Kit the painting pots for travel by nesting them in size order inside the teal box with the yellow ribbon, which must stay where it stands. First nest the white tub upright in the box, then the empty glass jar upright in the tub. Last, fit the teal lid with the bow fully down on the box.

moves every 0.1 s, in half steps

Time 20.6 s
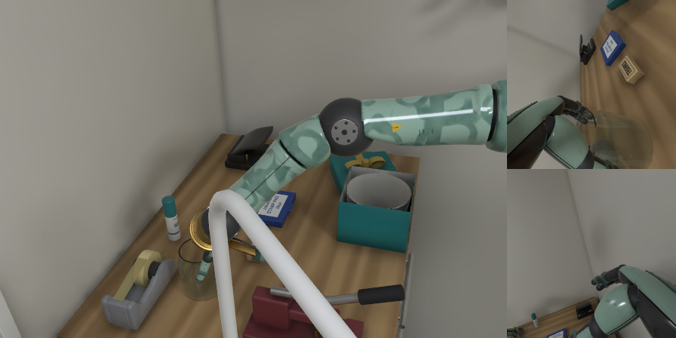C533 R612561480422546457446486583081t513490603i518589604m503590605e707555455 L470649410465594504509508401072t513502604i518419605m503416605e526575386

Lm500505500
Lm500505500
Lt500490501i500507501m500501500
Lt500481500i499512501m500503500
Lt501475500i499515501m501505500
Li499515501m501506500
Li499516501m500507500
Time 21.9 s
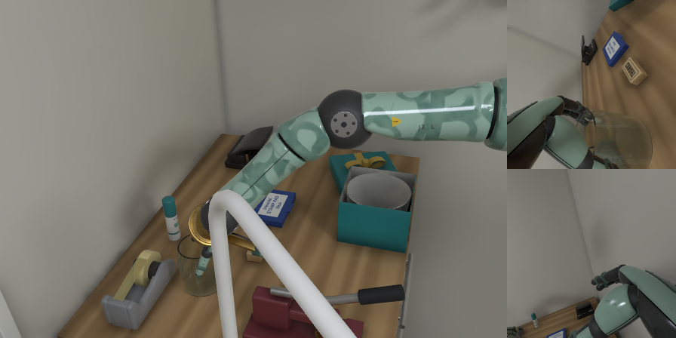C533 R612561480422546457446487583081t513490603i518589604m503590605e707556455 L469645410465594504509508401068t513500604i518419605m503420605e526571386

L506426500500508500500
L508408500500510500500
L517400503500512500500
L542416515500518500500
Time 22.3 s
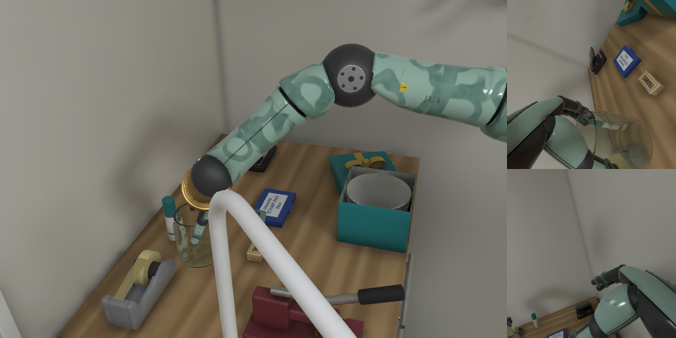C533 R612561480422546457446486583081t513490603i518589604m503590605e708556455 L471627411466594507502508400068t513500604i518419605m503420605e528556386

L568440529500522500500
L588468538500524500500e529438514
L598490542500526500500
L602500544500526500500
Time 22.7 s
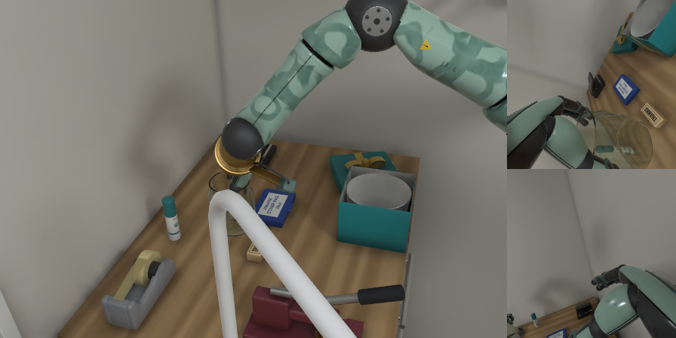C533 R612561480422546457446487583081t513490603i518589604m503590605e707556455 L487619419467593513485508401068t513500604i518419605m503420605e534541389

L602504544500526500500
L603504545501526499500
L603504545500524497500
L602504544499524499500e519482518
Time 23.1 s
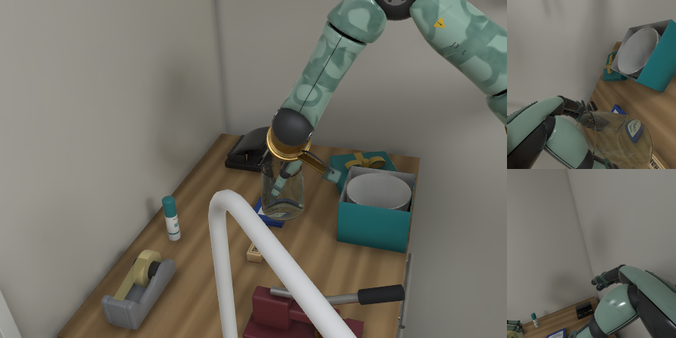C533 R612561480422546457446487583081t513490603i518589604m503590605e707556455 L509620428469593518468508406068t513500604i518419605m503420605e540534392

L602504544500526500500
L602502544501526499500
L602504544500526497500
L601504545500526497500
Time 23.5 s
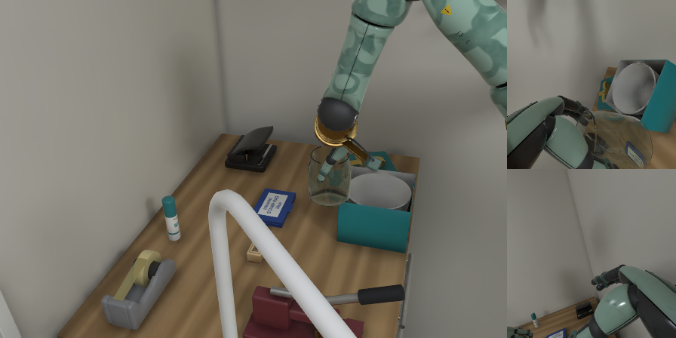C533 R612561480422546457446486583081t513490603i518589604m503590605e707555455 L530620438473593523451508413068t513500604i518419605m503420605e545530396

L599504544501524499500
L588504538501522499500
L574504529500520497500
L556502521500514497500
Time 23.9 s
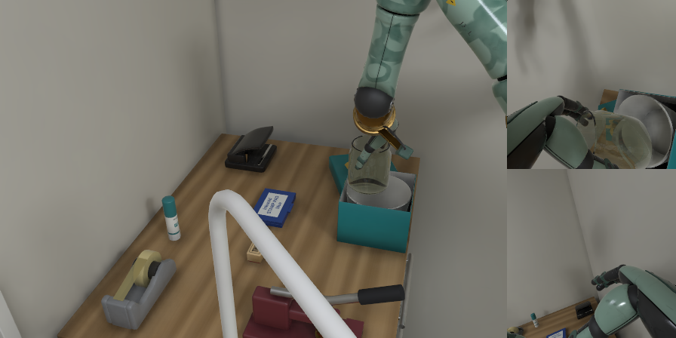C533 R612561480422546457446487583081t513490603i518589604m503590605e707555455 L548621447477594527438508422068t513500604i518419605m503420605e551530403

L536502512501508499500
L518502505
hold
L502500496500502500500
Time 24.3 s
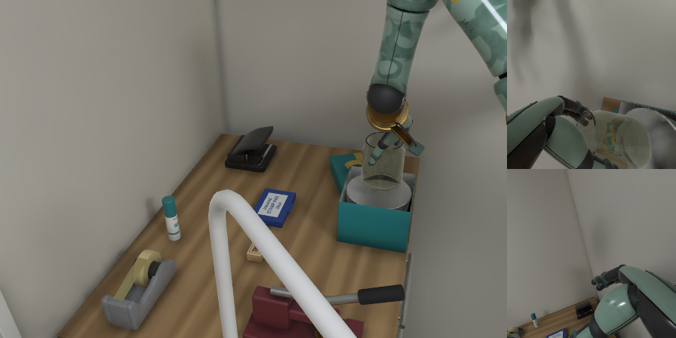C533 R612561480422546457446486583081t513490603i518589604m503590605e707555455 L553621449478593528435508424068t513500604i518419605m503420605e553530406

hold
L500500497
L500504497
L500524497
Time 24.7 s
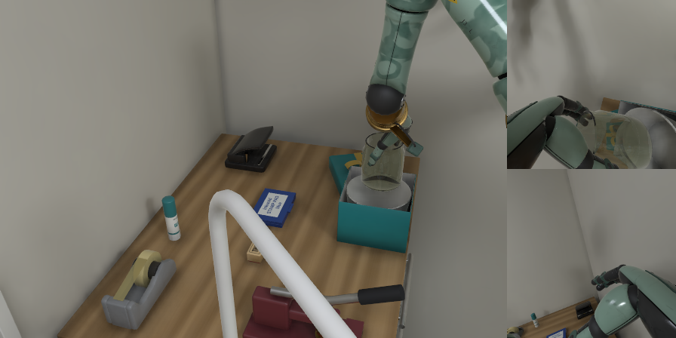C533 R612561480422546457446486583081t513490603i518589604m503590605e707555455 L553621449479594528435508425068t513500604i518419605m503420605e553530406

L500546497
L499560499
L500566497
L500564497
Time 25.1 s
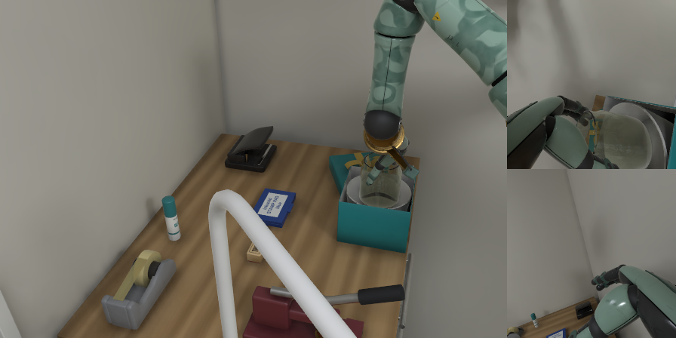C533 R612561480422546457446487583081t513490603i518589604m503590605e707555455 L553634449479594528435508425068t513500604i518419605m503420605e550541413

L500558494
L500544494
L502528496
L502520496
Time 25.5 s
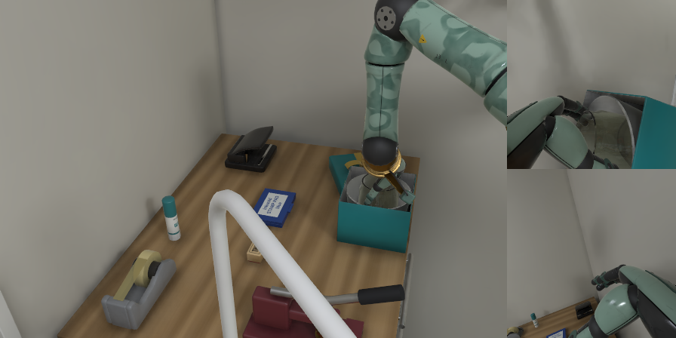C533 R612561480422546457446486583081t513490603i518589604m503590605e708555455 L553644449479593528435508425068t513500604i518419605m503420605e548550417

L502516496
L500508497
L500502497t501483500i499512501m501505500
L500500497t500494500i500504500m500502500
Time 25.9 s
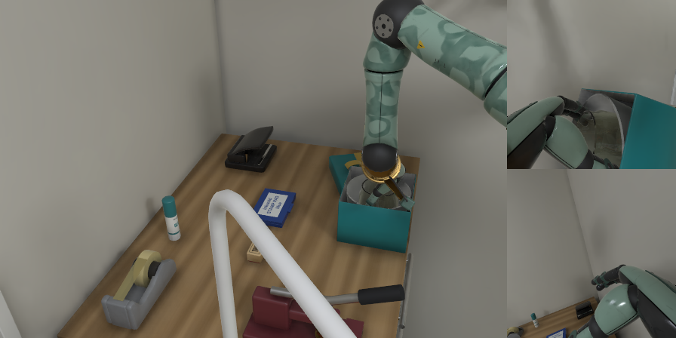C533 R612561480422546457446486583081t513490603i518589604m503590605e707555455 L553646449479593528435508425068t513500604i518419605m503420605e547553418

Lt500501500i500499500m500499500
Lt500502500i500498500m500498500
Lt500503500i500497500m500496500
Lt500503500i500496500
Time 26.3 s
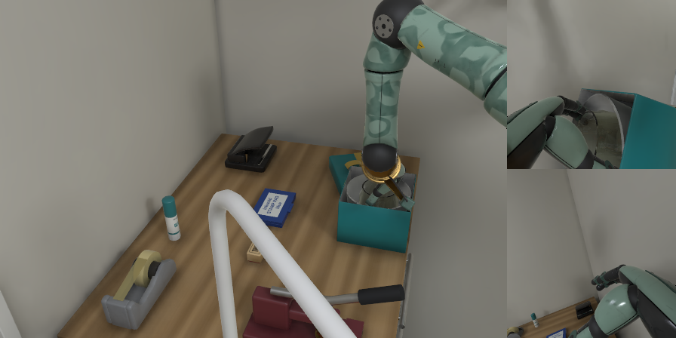C533 R612561480422546457446486583081t513490603i518589604m503590605e707555455 L553646449478593528435508425075t513504604i518416605m503417605e547553418

Lt500503500i500497500
Li500499500
Li500501500
hold
L500500497
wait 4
L496500496
hold
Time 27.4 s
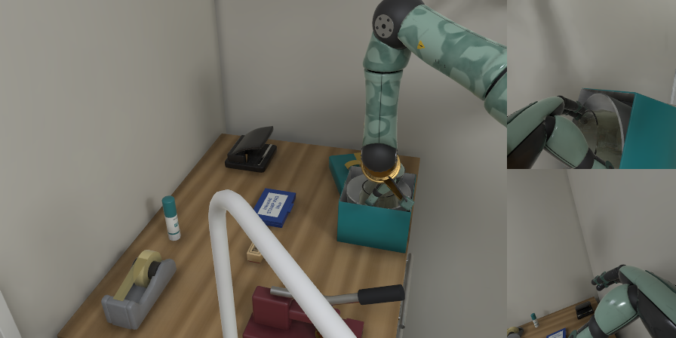C533 R612561480422546457446486583081t513490603i518589604m503590605e707555455 L553646449478594528435508425079t513506604i518415605m503415605e547553418

hold
hold
L500482497
L500462497
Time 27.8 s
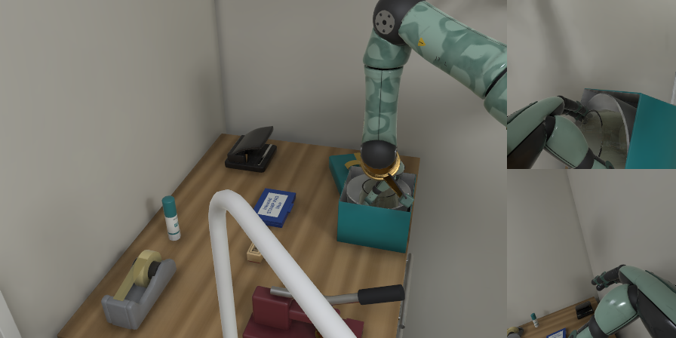C533 R612561480422546457446487583081t513490603i518589604m503590605e707555455 L553643449479593528435508425079t513506604i518415605m503415605e547551417

L502448496500498497500
L500442500500494497500t500494500i500506500m501504500
L501446518500484494500t500487500i500514500m501512500
L505456537502474490500t500487500i500514500m500512500
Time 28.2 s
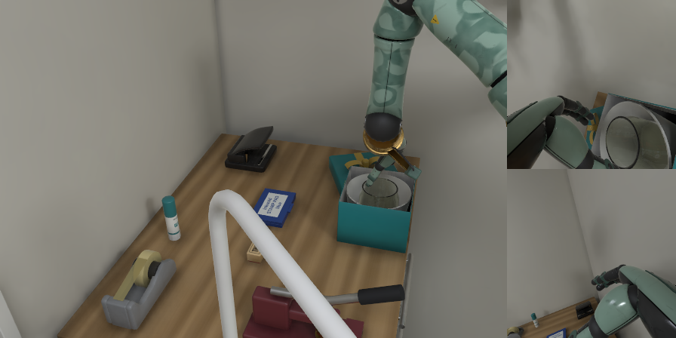C533 R612561480422546457446486583081t513490603i518589604m503590605e707555455 L553632452479594526442510419062t513498604i518424605m504423605e550540413

L506476553503468489500t500488500i500514500m500512500
L505492561502466487500t500488500i500507500m500512500
L507498562502466487500t500494500i500505500m500507500
L507500562503466489500t500496500i500504500m500505500
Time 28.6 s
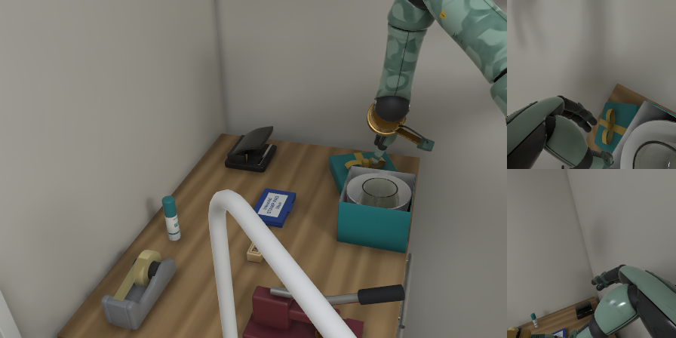C533 R612561481422546457446487583081t513490603i518589604m503590605e707555455 L554630466482596522465515407040t513487604i518434605m504435605e555539417

L507500562505466487500t500499500i500501500m500501500
L505500561505466487500t500493499i500504500m500502499
L505502561503466489500t500499500i500501500m500501500
L505508564503466489500t500492499i499506500m500504500
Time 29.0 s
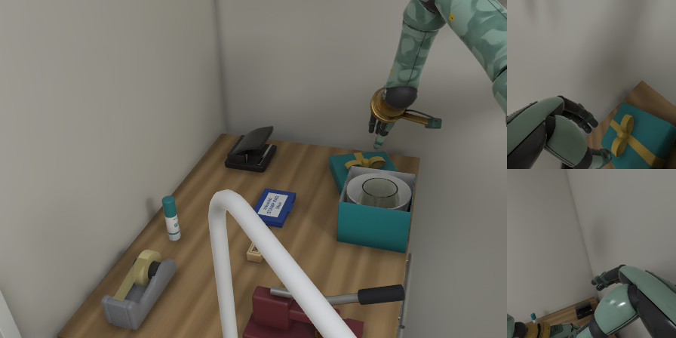C533 R612561480422546457446486583081t513490603i518589604m503590605e707555455 L556630480485597519492518402034t513483604i518437605m504436605e562543423

L504524562503468489500t500501500i500500501m500501500
L501542557503472489500i500499500
L497554538503482494500i500498500m500499500
L495554518501492499500
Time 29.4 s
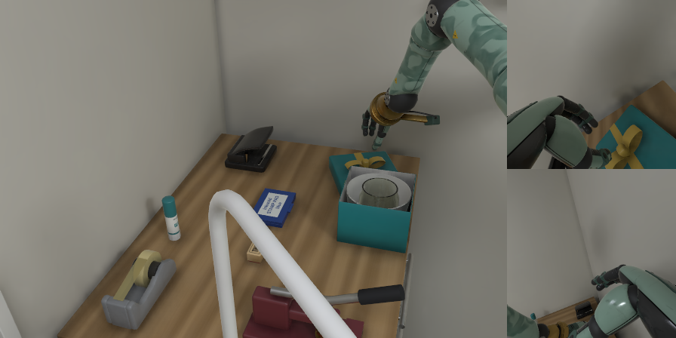C533 R612561481422546457446486583081t513490603i518589604m503590605e707555455 L556639491488598518510519402034t513483604i518438605m504437605e568554429

L497534503
hold
hold
L499500496
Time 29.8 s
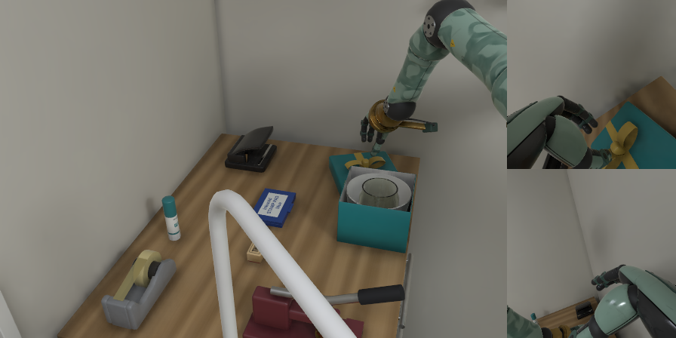C533 R612561480422546457446486583081t513490603i518589604m503590605e707555455 L556642491488598518510519402034t513484604i518438605m504437605e568558430

hold
L499504499
L497520500
L496536501
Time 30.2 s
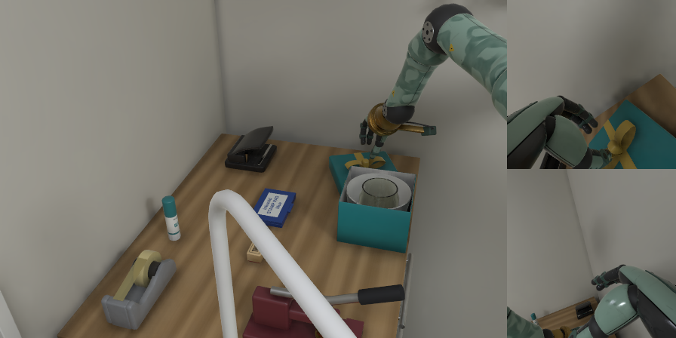C533 R612561480422546457446486583081t513490603i518589604m503590605e707555455 L556644492488598518510519402034t513484604i518438605m504437605e568560431

L496542501
L496540501t500497500i500503500m500504500
L496532501i500502500m500501500
L497524500i500503500m500502500
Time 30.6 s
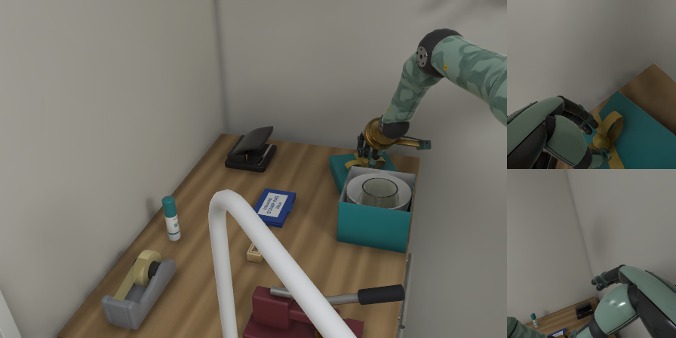C533 R612561480422546457446486583081t513490603i518589604m503590605e707555455 L555653493488598518510519402030t513482604i518440605m504439605e567570431

Lt500498500
Lt500494499i500504499m500502499
L500500494t500499500i500501500m500501500
Lt500496500i500503500m500502500
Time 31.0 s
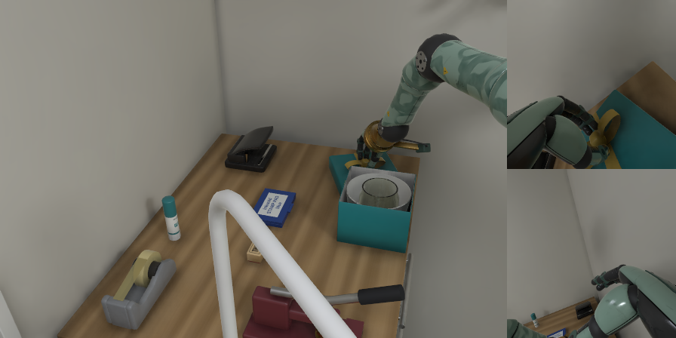C533 R612561480422546457446486583081t513490603i518589604m503590605e707555455 L555654493488598518510519402025t513478604i518442605m504441605e567571431

Lt500498501i500503501m500504501
L500498497i500504500
Lt500497500i500505500m500505500
Lt500496500i500506500m500505500
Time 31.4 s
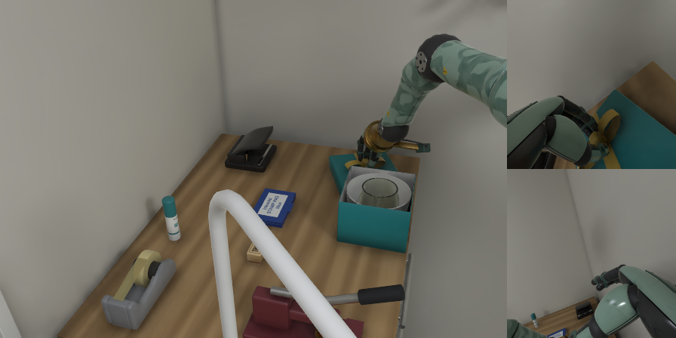C533 R612561480422546457446486583081t513490603i518589604m503590605e707555455 L555654493488598518510519402017t513476604i517447605m504445605e567572431

Lt500496500m500505500
Lt500498500i500501500m500505500
Lt500499500i500502500m500501500
Lt500495499i500505499m500501499
Lt501490497i500508497m500502498
Lt501488496i500509497m500504498
hold
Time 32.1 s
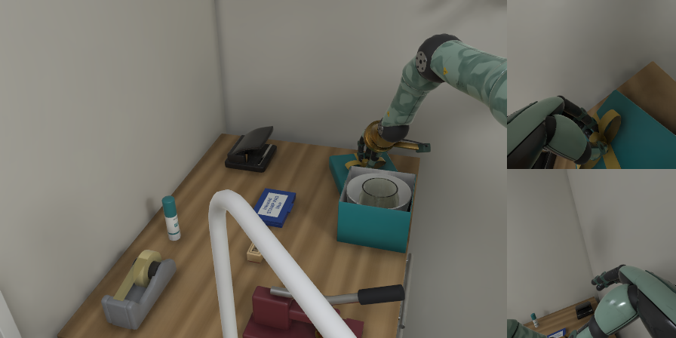C533 R612561480422546457446486583081t513490603i518589604m503590605e707555455 L555654493488598518510519402013t513474605i518450606m504448605e567571431

Lt501488497m500504499
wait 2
L500482497
L500464497
L499444496503502500500
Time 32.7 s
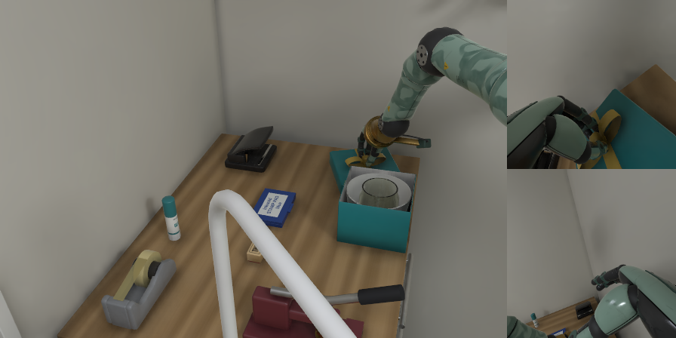C533 R612561480422546457446486583081t513490603i518589604m503590605e707555455 L555652493488598518510519402012t513474605i518450606m503449605e567568431

L500428494503504500500
L500410494500506500500
L500400489500506500500
L498408463501512501500
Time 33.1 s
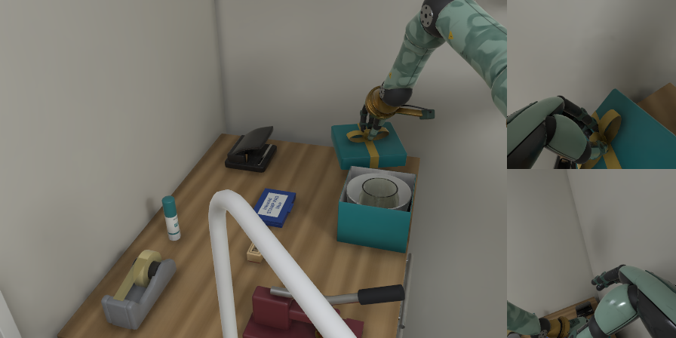C533 R612561480422546457446486583081t513490603i518589604m503590605e707555455 L555632492488597520506521402012t513474605i518450606m503449605e566551428

L498428433503518503500
L497460409504522504500
L497490392504524504500
L498504387506524503500
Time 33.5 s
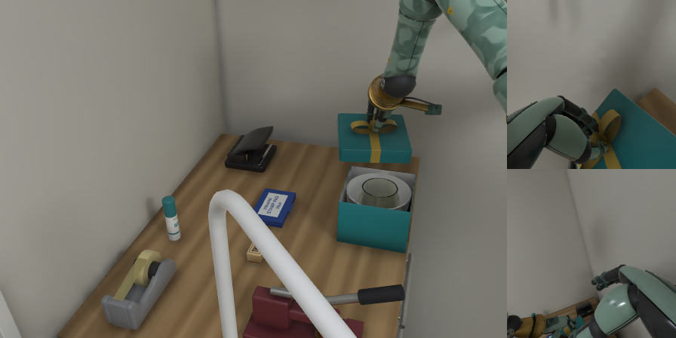C533 R612561480422546457446486583081t513490603i518589604m503590605e707555455 L554622478488596524493523403012t513474605i518450606m503449605e558537417

L498506390504524502500
L499506397503524503500
L500506404501522504500
L499506424501516501500
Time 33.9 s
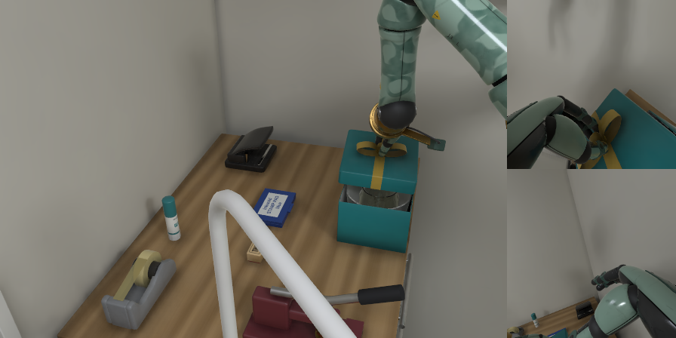C533 R612561480422546457446486583081t513490603i518589604m503590605e707555455 L554623453491595530474527407012t513474605i518450606m503449605e548535406

L499504446501512501500
L499504470
hold
hold
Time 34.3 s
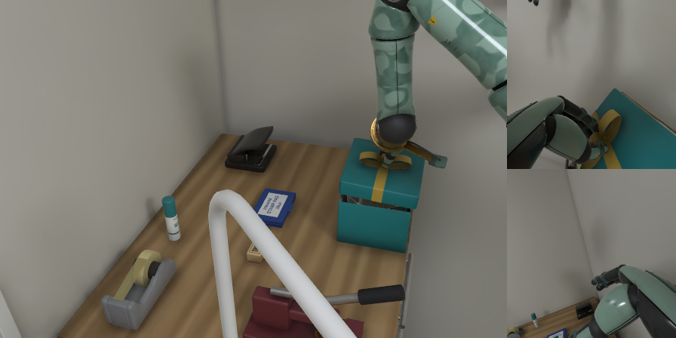C533 R612561480422546457446486583081t513490603i518589604m503590605e707555455 L554623446492595531469528409012t513474605i518450606m503449605e544535402

L500500497
hold
L502504496499500501500
L502506496
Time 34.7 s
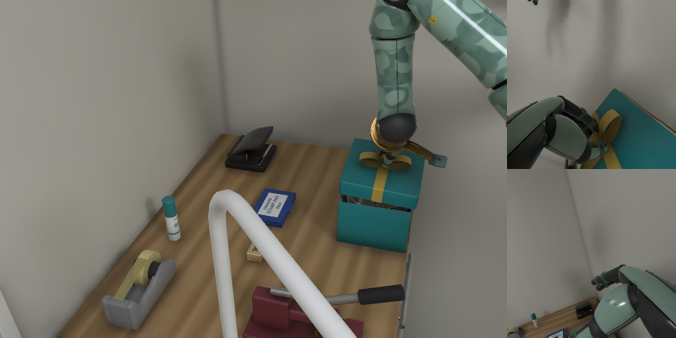C533 R612561480422546457446486583081t513490603i518589604m503590605e707555455 L554624446491595531469527409012t513474605i518450606m503449605e545535403

L502508496499500501500
L503508497498498504500
L503508497
L503508497
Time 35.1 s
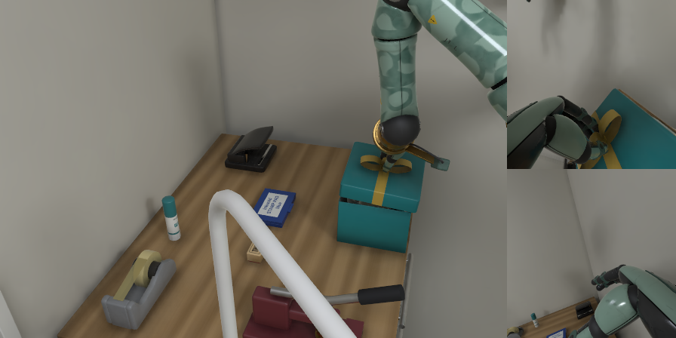C533 R612561480422546457446486583081t513490603i518589604m503590605e707555455 L555626446489595530469525408012t513474605i518450606m503449605e545536405

L502508496499500501500
L500510497
L500512497
L499512499
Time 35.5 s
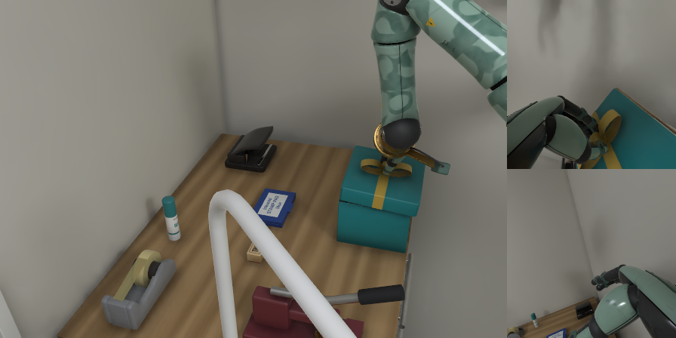C533 R612561480422546457446486583081t513490603i518589604m503590605e707555455 L555628446489595529469524408012t513474605i518450606m503449605e545538407

L497508500
L497506503
L497504506
L496504507
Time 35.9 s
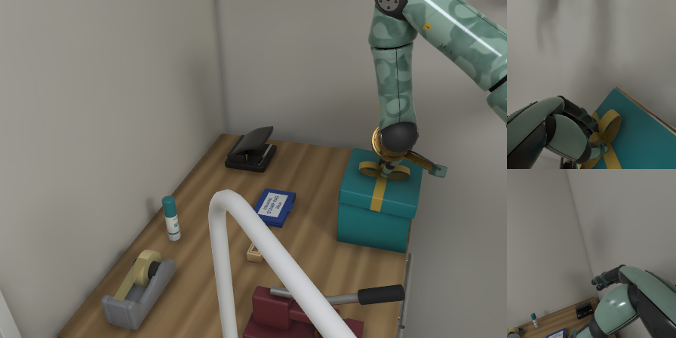C533 R612561480422546457446486583081t513490603i518589604m503590605e707555455 L554629447489595529469524408012t513474605i518450606m503449605e545540408

L496506504
L497508503499500499500
L497508503497500497500
L497508500494500497500
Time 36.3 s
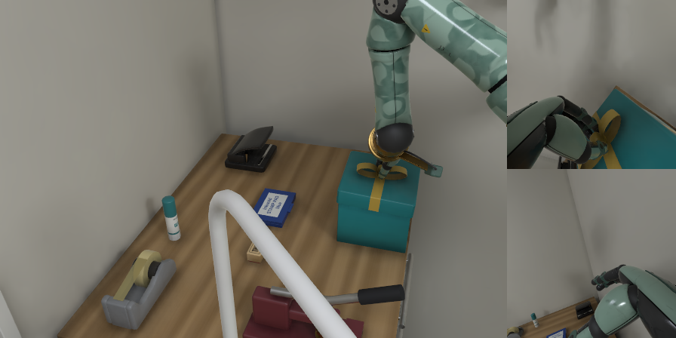C533 R612561480422546457446486583081t513490603i518589604m503590605e707555455 L553631449490596528469523408012t513474605i518450606m503449605e544541408

L497510500494498497500
L499510501494500497500
L500510500492500497500
L499510499492500497500
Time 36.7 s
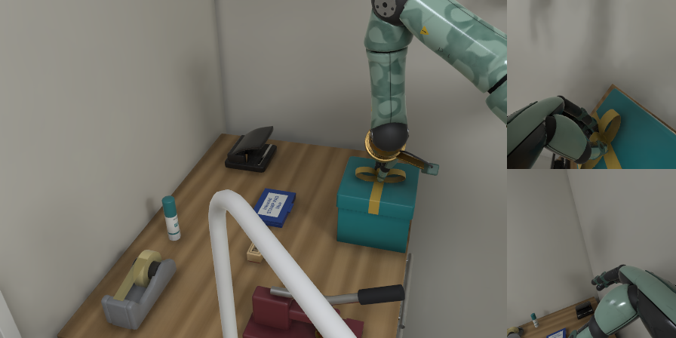C533 R612561480422546457446486583081t513490603i518589604m503590605e707555455 L553633449492597522470519406012t513474605i518450606m503449605e544542409

L500512497493500496500
L500512497
L502510496
L502510496
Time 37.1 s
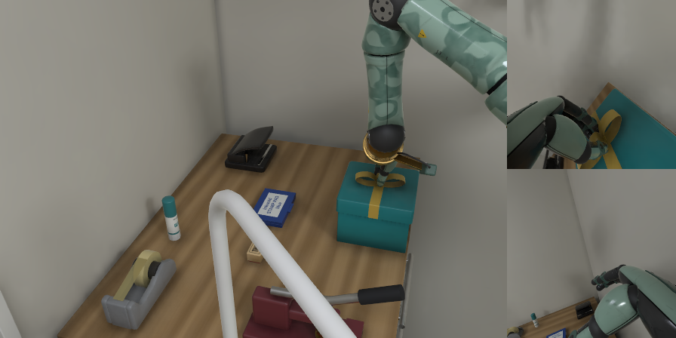C533 R612561480422546457446486583081t513490603i518589604m503590605e707555455 L553636449494598519470516406012t513474605i518450606m503449605e544544410

L500510497
L500508497
L500506497
L500506497
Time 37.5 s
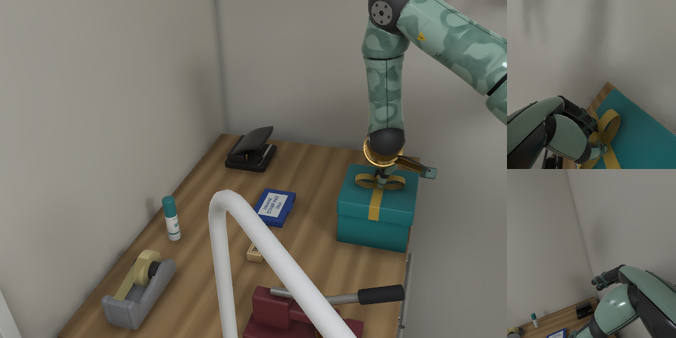C533 R612561480422546457446486583081t513490603i518589604m503590605e707555455 L553637449493598519470517406012t513473605i518450606m503449605e544545411

Lt502488496i499509497
hold
hold
L499500499
hold
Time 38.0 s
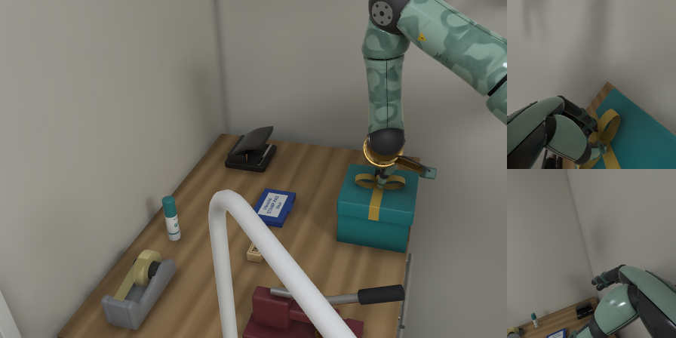C533 R612561480422546457446486583081t513490603i518589604m503590605e707555455 L553637449493598519470516406012t513473604i518450606m503449605e544545411

hold
hold
L500500497
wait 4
Lt501494498i499504498m500502499
Lt499500500i500501500m500501500
Lt500501500i500498500m500498500
Lt500502500i500497500m500497500
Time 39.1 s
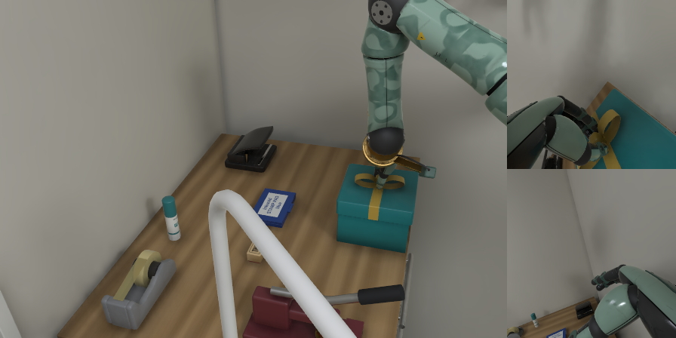C533 R612561480422546457446486583081t513490603i518589604m503590605e707555455 L553637449493598519470516406015t513475605i518448606m503448606e544545411

Lt500503500i500496500m500496500
Lt500505500i500494500m500495500
Lt500503500
hold
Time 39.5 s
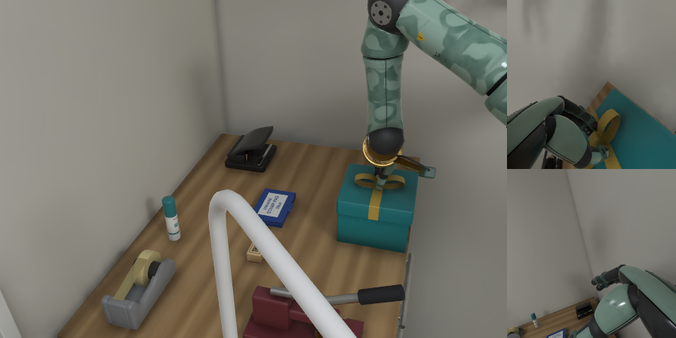C533 R612561480422546457446486583081t513490603i518589604m503590605e707555455 L553637449494598519470516406024t513479605i518443606m503443606e544545411

hold
hold
L502492496t500507500i500493500m500493500
L500478494t500513500i500487500m500487500
L500460494
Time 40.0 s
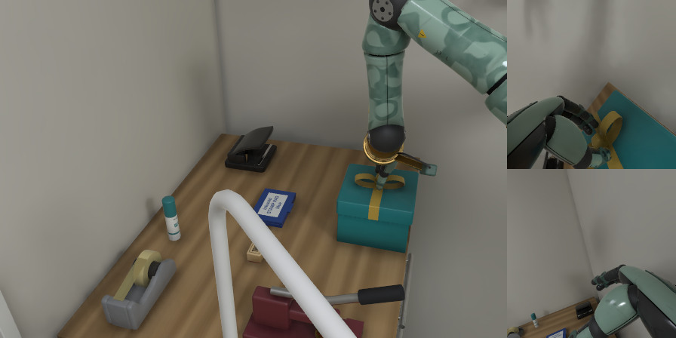C533 R612561480422546457446486583081t513490603i518589604m503590605e707555455 L553636449494598519470516406031t513482605i518439606m503439606e544543409

L502444493
L503432489
L508422482
L508424479
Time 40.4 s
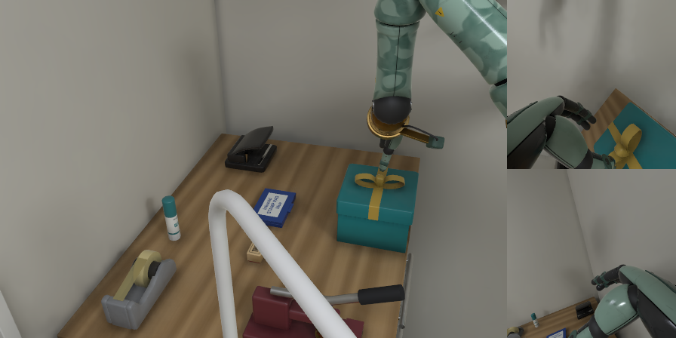C533 R612561480422546457446486583081t513490603i518589604m503590605e707555455 L554620447493598519470516406050t512492605i518429606m503429606e548530399

L506434480
L505456485
hold
L500498497
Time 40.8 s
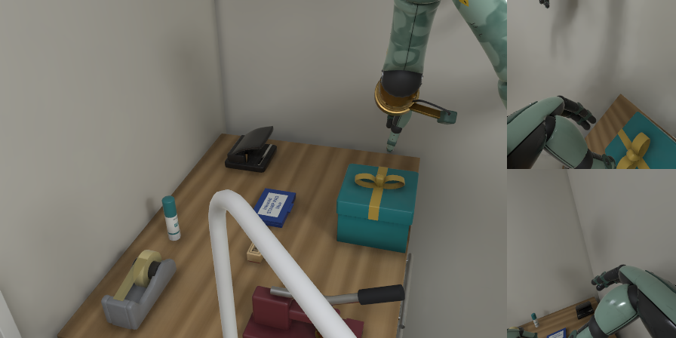C533 R612561480422546457446486583081t513490603i518589604m503590605e707555455 L555610444493598519470516406050t512492605i518429606m503429606e550524389

hold
hold
hold
hold
